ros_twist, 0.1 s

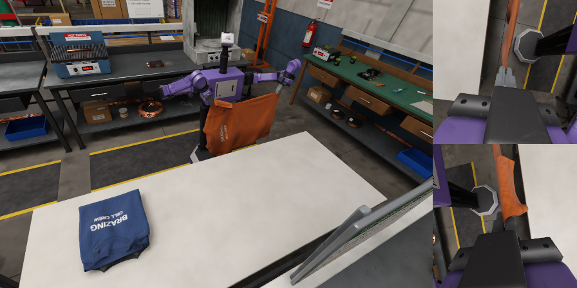R 427 -269 1206, -1 50 -87, 100 0 -1, 7. L 426 278 1191, -1 -38 -93, -100 0 1, 3. Base. Camera 1482 -787 1909, -65 36 -67, 43 90 7

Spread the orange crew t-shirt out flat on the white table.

right_twist: {linear: {x: 0.091, y: -0.007, z: -0.119}, angular: {x: 0.05, y: 0.17, z: 0.01}}
right_gripper: {position: 0.008}
left_twist: {linear: {x: 0.074, y: -0.007, z: -0.125}, angular: {x: 0.00, y: 0.00, z: 0.00}}
left_gripper: {position: 0.001}
cmd_vel: {linear: {x: 0.000, y: 0.000}, angular: {z: 0.00}}
